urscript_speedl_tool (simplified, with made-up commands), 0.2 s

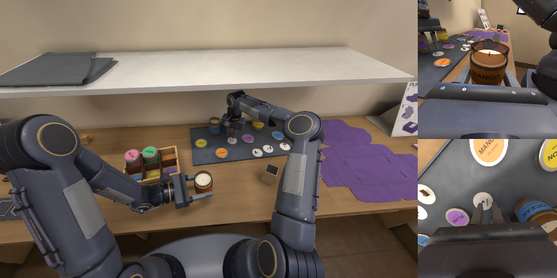R 121 587 584, 0 100 0, -92 0 38, 20. L -10 531 266, 95 14 28, 28 0 -96, 66. Base. Head -8 46. Camera 635, 0 73 69, 100 0 0

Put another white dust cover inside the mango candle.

right: speedl(in_tool([-0.001, -0.001, 0.035, 0.00, 0.00, 0.00]), a=5)
right: rq_move(209)
left: speedl(in_tool([0.000, 0.000, 0.000, 0.00, 0.00, 0.00]), a=5)
left: rq_move(126)
set_base([0.000, 0.000, 0.00])
set_head([0.00, 0.00])
